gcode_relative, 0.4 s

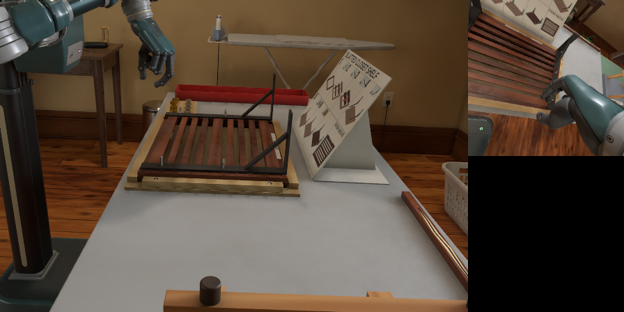R 392 -285 221, -26 9 -96, 91 -30 -28, 28, tips 15 25 125, 24 68 125, 7 68 126, -10 40 66, -22 39 59. Base. Camera 581 -1365 464, 2 93 -38, 100 0 5

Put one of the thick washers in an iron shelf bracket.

G91 G1 X20.6 Y100.2 Z-24.1 A-1.3 B-4.3 C0.8 S28.0
M100 (base) -0.2 0.3 0.0
